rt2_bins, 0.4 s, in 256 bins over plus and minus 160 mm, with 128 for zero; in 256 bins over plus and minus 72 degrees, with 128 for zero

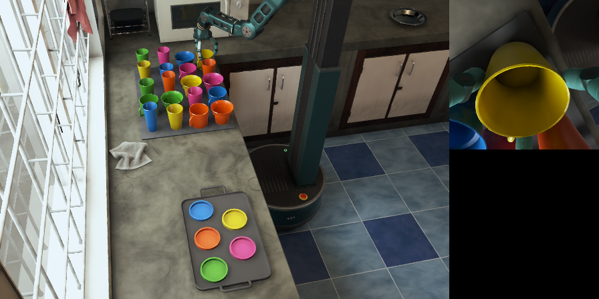R 401 -342 95, -9 15 -99, -51 84 17, 83, tips 0 -50 152, 43 25 152, -44 25 152. Base. Camera 652 1720 1375, -13 -71 -69, -99 16 1

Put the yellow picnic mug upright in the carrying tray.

0 131 121 178 128 128 123 137 128 128 128 128 128 128 128 128 128 128 128 128
